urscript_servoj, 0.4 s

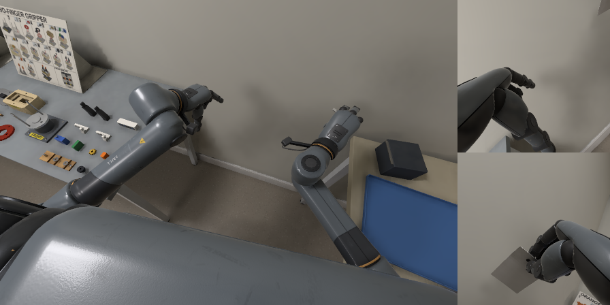R joints -2 28 -34 107 -78 -70 96, 549 -241 237, 75 -45 -48, 39 -28 88, 0, tips 17 41 122, 24 54 124, 6 52 124, -14 43 57. L joints -2 42 -22 138 18 -63 26, 498 163 215, 25 -9 -96, -90 34 -27, 71, tips 17 13 122, 29 -105 124, 6 -44 75, -13 -40 66. Torso joints 733. Base. Camera 115 14 671, 49 10 -87, 21 -98 0
servoj([-0.0411, 0.4882, -0.5986, 1.8733, -1.3605, -1.2247, 1.6838]) # right
rq_move(255) # right
set_thumb([0.017, 0.041, 0.122]) # right
set_index([0.024, 0.054, 0.124]) # right
set_middle([0.006, 0.052, 0.124]) # right
set_ring([-0.014, 0.043, 0.057]) # right
servoj([-0.0410, 0.7329, -0.3813, 2.3999, 0.3149, -1.1000, 0.4617]) # left
rq_move(66) # left
set_thumb([0.017, 0.013, 0.122]) # left
set_index([0.029, -0.105, 0.124]) # left
set_middle([0.006, -0.044, 0.075]) # left
set_ring([-0.013, -0.040, 0.066]) # left
set_torso([0.733])
set_base([0.000, 0.000, 0.0000])

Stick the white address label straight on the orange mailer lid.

servoj([-0.0569, 0.6171, -0.6748, 1.9398, -1.4070, -1.0301, 1.8081]) # right
set_thumb([0.018, 0.050, 0.119]) # right
set_index([0.024, 0.048, 0.121]) # right
set_middle([0.006, 0.048, 0.122]) # right
set_ring([-0.013, 0.043, 0.056]) # right
rq_move(67) # left
set_thumb([0.017, 0.012, 0.122]) # left
set_index([0.029, -0.106, 0.123]) # left
set_middle([0.006, -0.044, 0.074]) # left
set_base([0.000, 0.000, -0.0002])
